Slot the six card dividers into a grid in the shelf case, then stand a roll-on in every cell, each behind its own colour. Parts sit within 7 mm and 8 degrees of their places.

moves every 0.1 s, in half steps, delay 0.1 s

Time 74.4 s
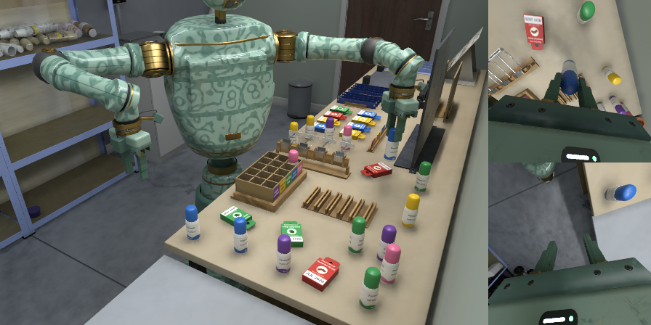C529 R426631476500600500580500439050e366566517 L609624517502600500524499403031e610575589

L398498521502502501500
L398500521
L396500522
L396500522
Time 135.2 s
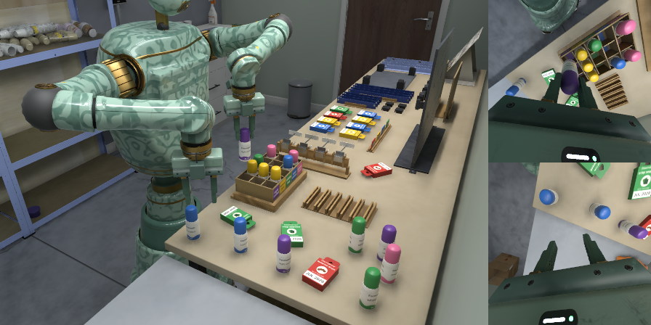C529 R473631443500600500600500508050e401566434 L500622515502600502597498523031e527554579

hold
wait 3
L500524500
L499550498e506540490
L498564499
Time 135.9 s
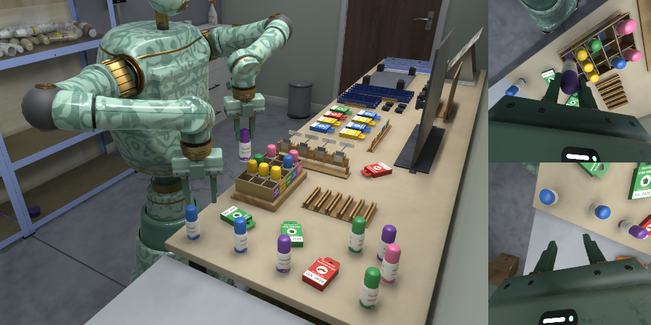C529 R473631443500600500600500508050e401566434 L501625515502600502597498523031e527556579

L498568499
L498560501
L500552500
L500560500
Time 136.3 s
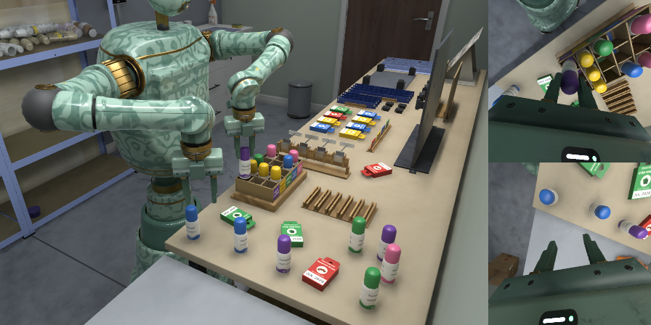C529 R473631443500600500600500508050e401566434 L500639514502600502597497523031e529566577

L500570500500498500500
L498556501
L498532501
L498512501
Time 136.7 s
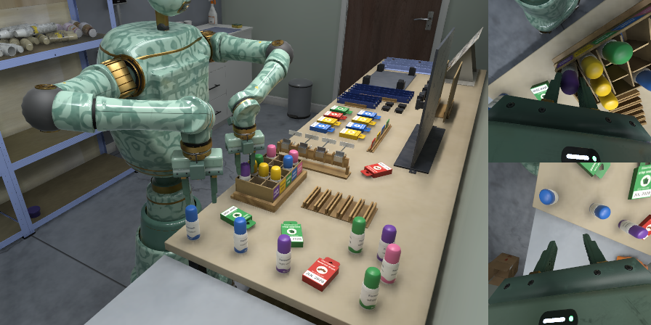C529 R473631443500600500600500508050e401566434 L500653514502600503597497524031e528575575

hold
L500500500
hold
R502500501 L500500500500500500519
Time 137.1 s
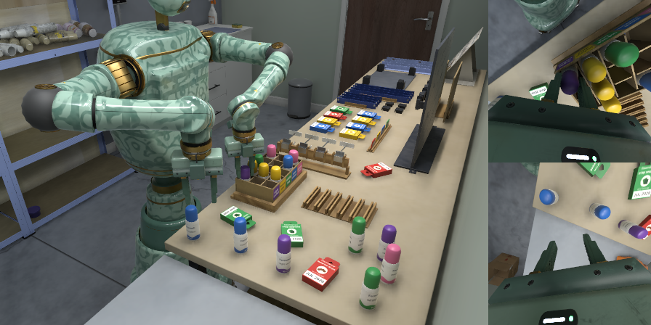C529 R473631443500600500600500508050e401566434 L500654514502600503597497524031e528576575

R518506506500502500500
R538512511500504500500 L500496500
R562520516500506500500 L501476502
R582526522500510500500 L501452502
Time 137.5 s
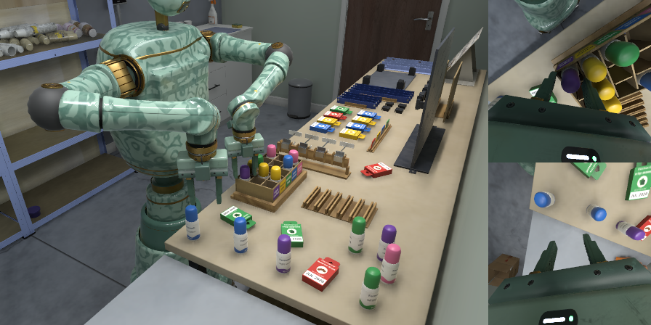C529 R477633444500600500600500506050e406566434 L500654514502600503597497524050e528576575

R587534522499512498500 L501424502
R580538522499510498500 L502406506
R556540516 L512414524
R529536509499502498500 L526436545500502500500
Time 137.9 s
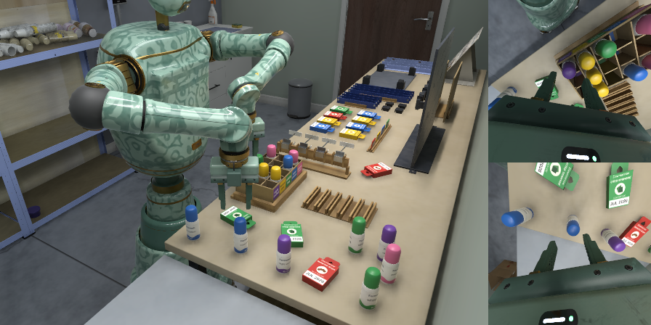C529 R495640449499600500600501499050e426567436 L501639515502600502597497524050e529565577

R511522503 L541464568
L549488584
L555500591
L556502593
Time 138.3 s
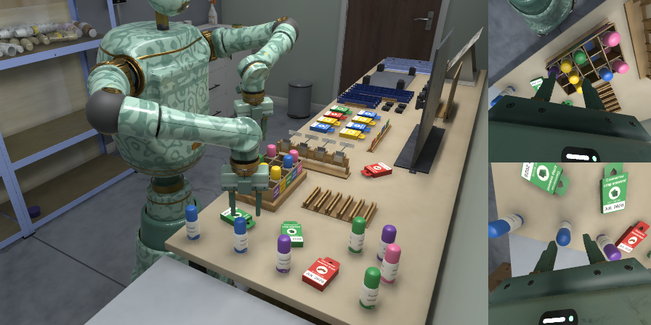C529 R499646450500600500600500498050e430569437 L509630528502600502597497523050e535559593

L556502593
L556502595e517516609
L556502595
L558502592
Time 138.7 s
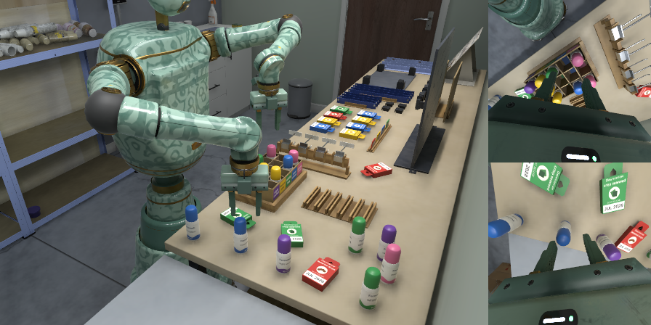C529 R499646450500600500600500498050e430569437 L521630549502600502597498523050e540560616

L558502592501498498500
L556502593
L556502593
L556500593
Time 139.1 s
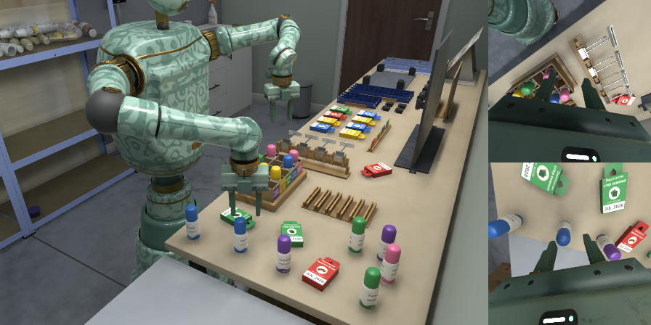C529 R499646450500600500600500498050e430569437 L533630569502600502597498524050e538563639

L556500593
L556502593
L558502592
L555500591
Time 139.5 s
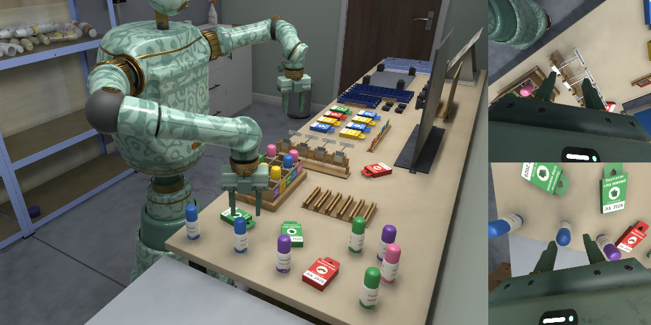C529 R499646450500600500600500498050e430569437 L545630589502600502597498524050e531567659

L545500575
L531502554
L518502528
hold
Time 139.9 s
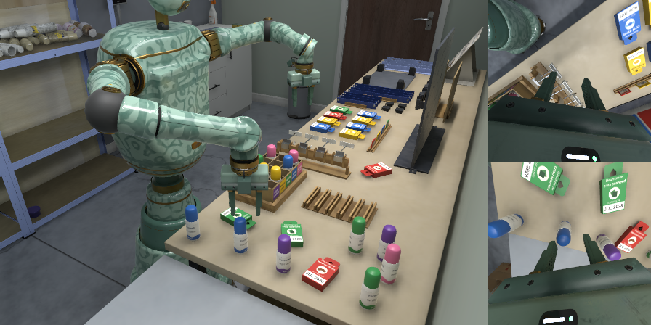C529 R499645450500600500600500498050e430569437 L555630605501600502597498524050e523570670

hold
L498500501
hold
hold
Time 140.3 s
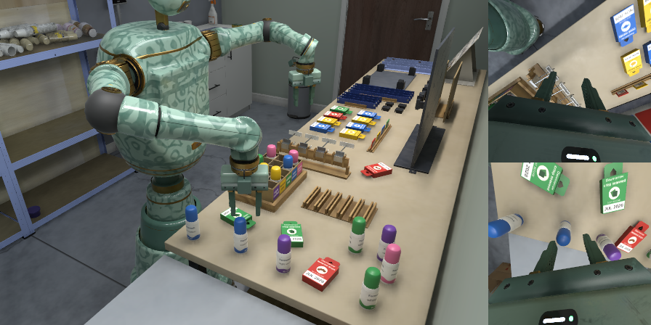C529 R499646450500600500600500498050e430569437 L556630607501600502597498524050e523570670

R498484501
R494470500
R485476498
R481494497
R485516498
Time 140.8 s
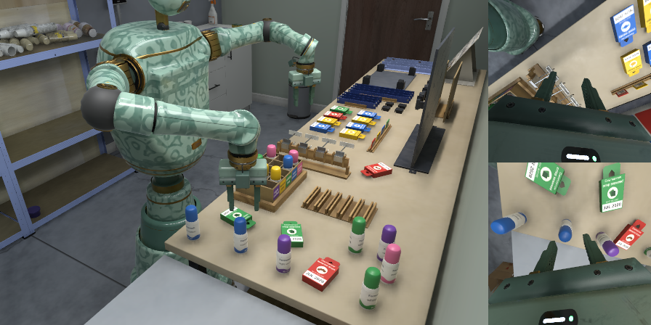C529 R498641450500600500600500498050e428567436 L556630607501600502597498524050e523570670

R491528498
R496520499
hold
hold
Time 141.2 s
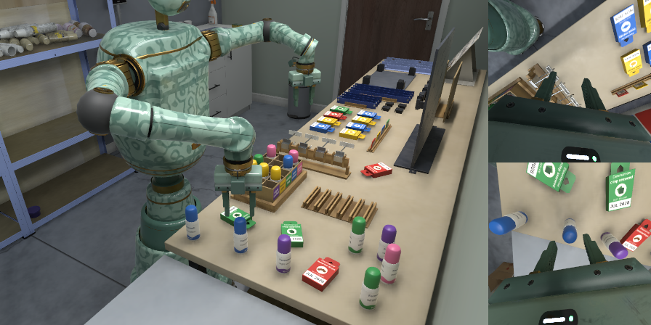C529 R495645450500600500600500498050e427569436 L556630607501600503597498524050e523570670

R500526500
R500552500499500502500
R500552500
R501538502
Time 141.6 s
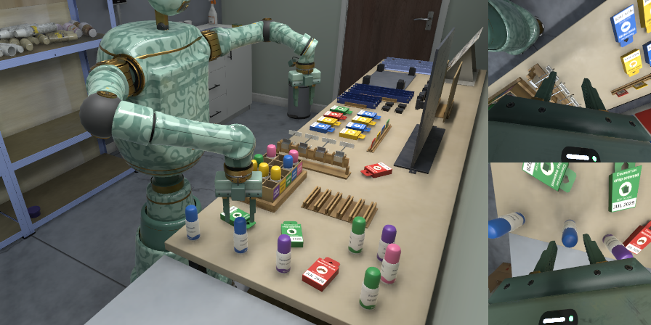C529 R495651450499600500600501498050e428572436 L556630607502600502597498524050e523570670

R498520501
hold
R500500500
R501500502499500498475
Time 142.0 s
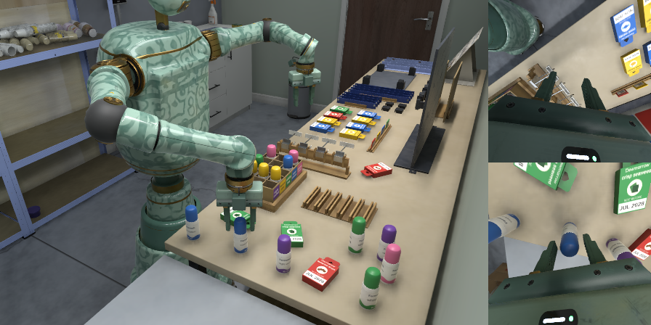C529 R495657450499600500600501498050e429574436 L556630607502600502597498524050e523570670

hold
R498498501
hold
R500494500
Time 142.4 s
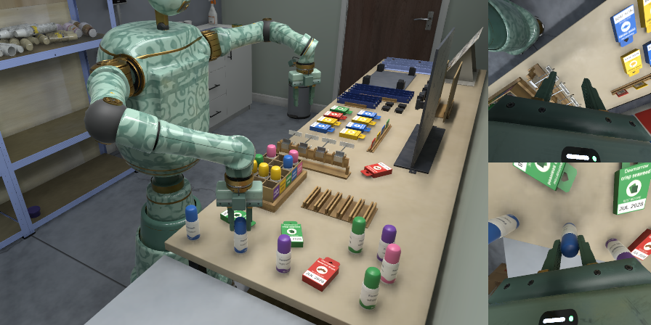C529 R495657450500600499600500498031e429574436 L556630607501600502597498524050e523570670

R500474500
R498446501
R498418501
R499398502
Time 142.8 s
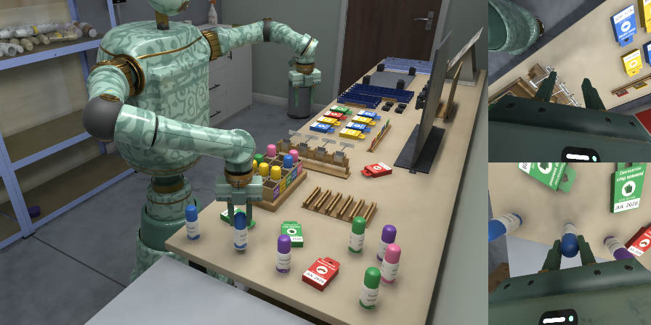C529 R495651450500600499600500498030e428572436 L556630606501600503597498524050e523570670

R503392510
R506398521e503448510
R518424551501496502500
R528456582501492502500
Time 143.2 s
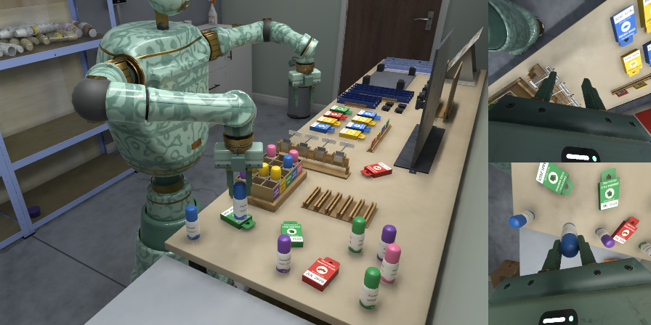C529 R496628452500600499600500498030e426561437 L556630607501600503597498524050e523570670

R534482596500490500500
R536494602500490500500
R536498604502492499500
R536498604502492499500
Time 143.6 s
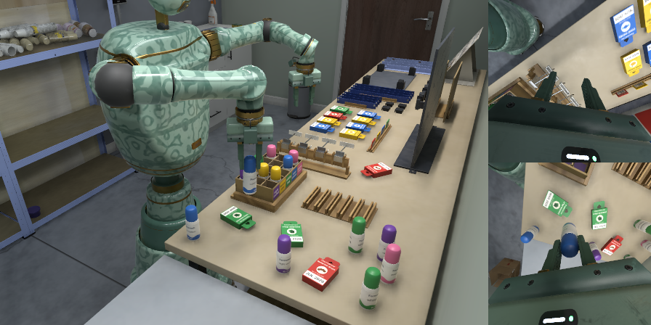C529 R503623472499600499600501504030e438557442 L556630607501600503597498524050e523570670

R537500602500492500500
R538500604500490500500
R536500604502490499500
R536498604501492498500
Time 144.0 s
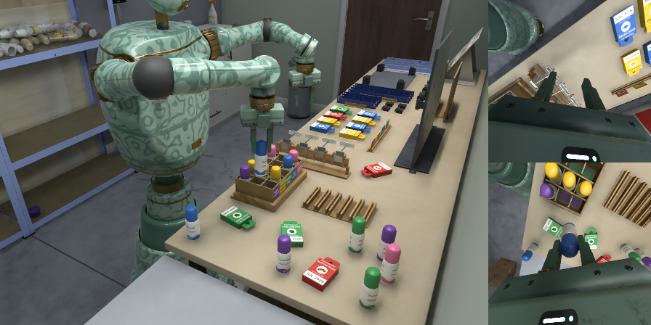C529 R512623495499600499599501511030e455556452 L556630607502600503597498524050e523570670

R537498602499492498500
R537498602500490500500
R538500604502490499500
R537500600501492498500
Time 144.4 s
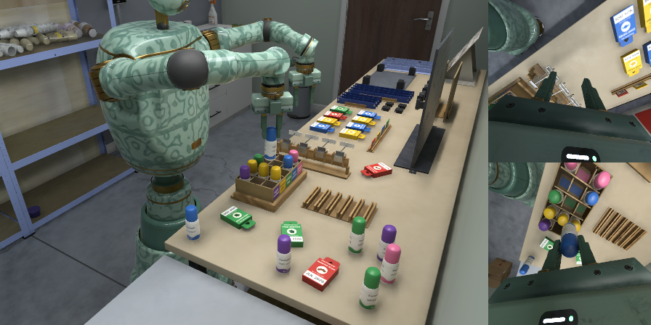C529 R520622518499600499598502518030e470556467 L556630607502600503597498524050e523570670

R530498583501494498500
R522498560501496498500
R512500530
R504500507500498500500
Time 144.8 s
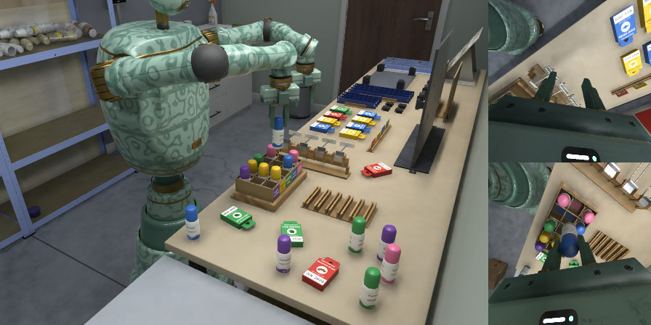C529 R526622537499600500597501523030e479557483 L556630607502600503597498524050e523570670

hold
hold
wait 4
R498498499
hold
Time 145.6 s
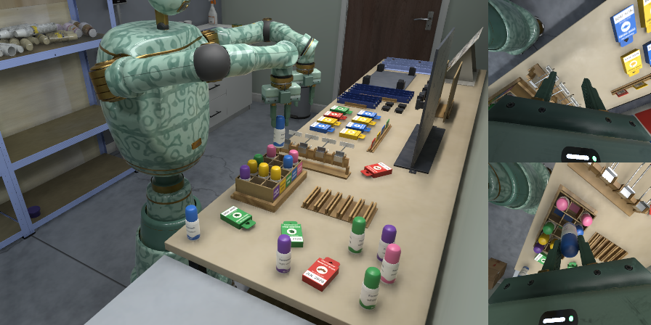C529 R527623538499600500597501524030e480557484 L556630607501600502597498524050e523570670

hold
hold
R494524500501500498500
R489548499
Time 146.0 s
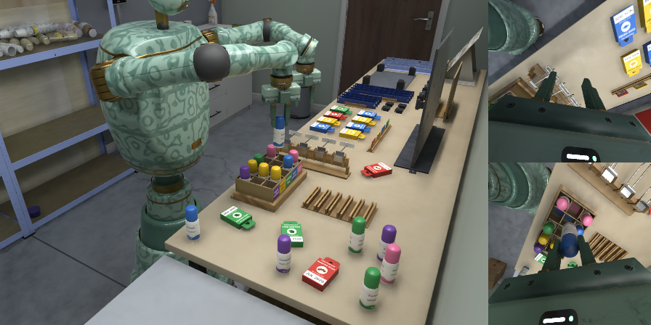C529 R527623538500600500597500524030e479557484 L556630607501600502597498524050e523570670

R491564498
R498572499
R498564501502500499500
R500550500
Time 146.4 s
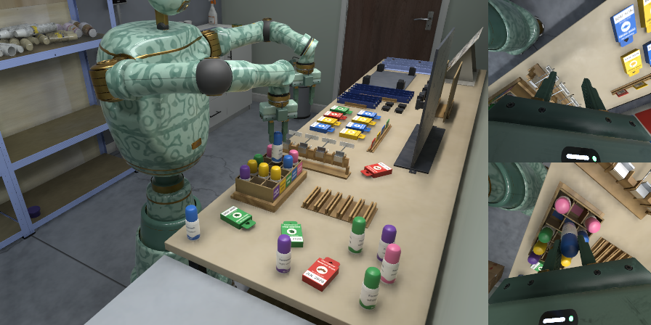C529 R525638538500600500597500524030e480565482 L556630607501600502597498524050e523570670

R500558500
R500570500
R500556500
R498534501
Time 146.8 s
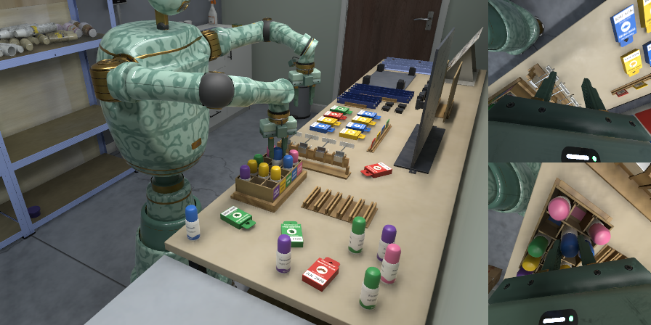C529 R526652538500600501597500524030e481574483 L556630607501600502597498524050e523570670

R498514501
L498498501
hold
hold
R499500498500500500519
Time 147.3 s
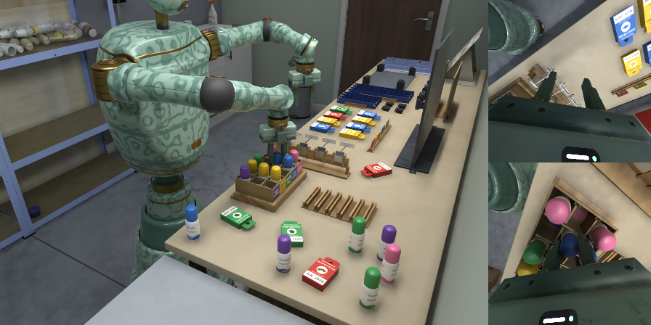C529 R525655538501600501597499524030e481577483 L556630607501600502597498524050e523570670

hold
R498500501
hold
R498488501
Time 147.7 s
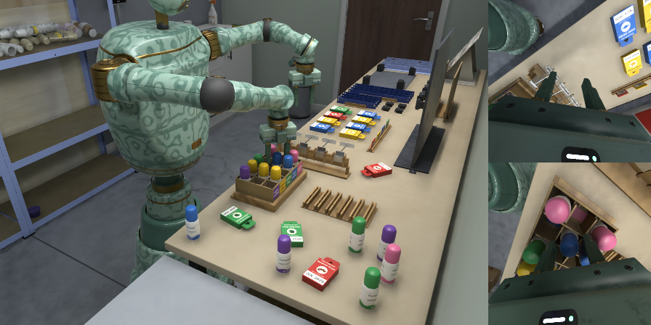C529 R525655537501600501597499524049e481577483 L556630607501600502597498524050e523570670

R500466500
R495446495
R486432485
R470442465
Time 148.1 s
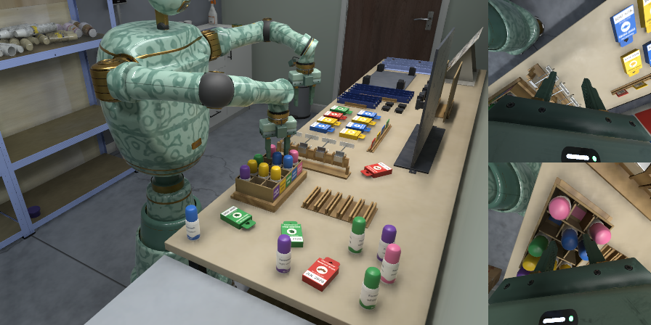C529 R525648537501600501597499524049e481572482 L556630607501600502597498524050e523570670

R450470443
R437490428
R433498421
R431500421
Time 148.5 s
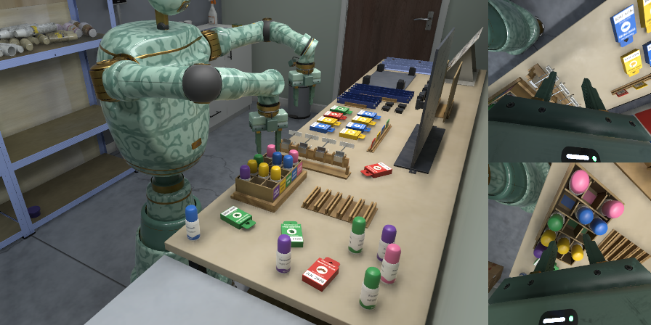C529 R516640526501600501597499524049e473566468 L556630607501600502597498524050e523570670

R431500421
R433500421
R431502421499502502500
R431502421
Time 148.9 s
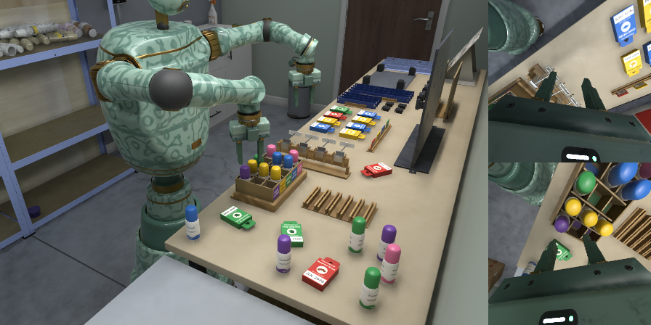C529 R501640508501600501597499524049e458564452 L556630607501600502597498524050e523570670

R433502421
R433500421
R434500422
R432502423
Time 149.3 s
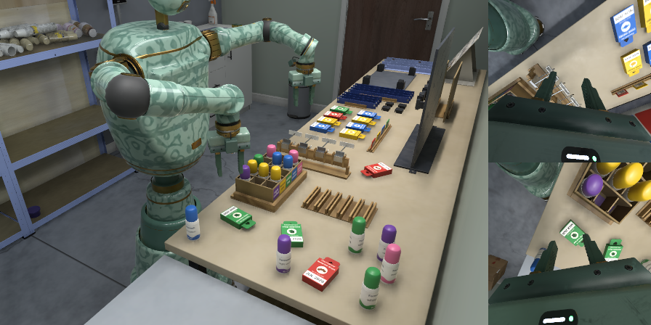C529 R487640490501600501597499523049e437563440 L556630607501600502597498524050e523570670

R431502421
R433504421
R434508422
R446518438
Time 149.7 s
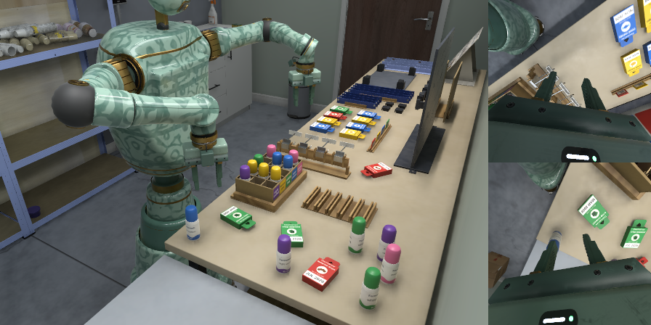C529 R472640473501600501597499523049e413565434 L556630607501600502597498524050e523570670

R466530459
R484528479
R494514493
R498502499
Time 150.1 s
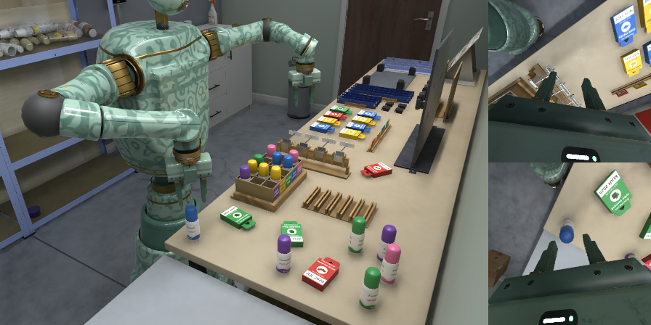C529 R464645463500600501597500523049e400570434 L556630607501600502597498524050e523570670

hold
hold
R496524501
R490550503500498500500
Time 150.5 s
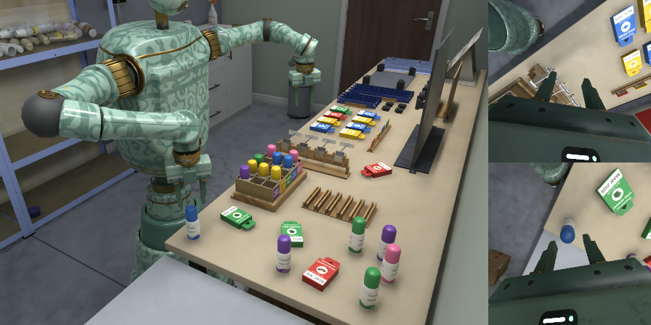C529 R464646463500600500597500523049e400570434 L556630607502600502597498524050e523570670

R492550502e508526500
R498536501e504526499
R500520500
hold
